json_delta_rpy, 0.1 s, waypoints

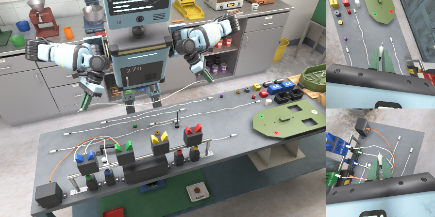R 466 -339 281, 29 -54 -79, -88 -48 0, 9. L 467 269 287, 30 54 -79, 88 -48 0, 9. Base. Camera 1267 -195 952, -70 19 -69, 29 96 -3

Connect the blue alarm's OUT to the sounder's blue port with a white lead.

{"right": {"position": {"x": -5.4, "y": -29.3, "z": 4.0}, "rotation": {"roll": 0.0, "pitch": 0.0, "yaw": 4.0}, "grip": 0.00}, "left": {"position": {"x": -5.4, "y": -54.6, "z": 4.1}, "rotation": {"roll": -0.5, "pitch": 0.0, "yaw": -4.0}, "grip": 0.00}, "base": {"forward": 0.0, "left": -0.4, "turn_left": 0.0}}
